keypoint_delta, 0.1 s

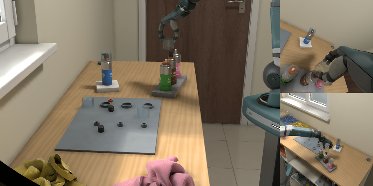R 122 388 1673, -1 100 0, -77 -1 63, 39, tips 15 19 124, 24 73 125, 6 73 125. Base. Camera 1411, 0 35 94, 100 1 0

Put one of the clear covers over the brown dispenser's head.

R512512504489500508513500491t501513498i499493499m500493498 B500500500
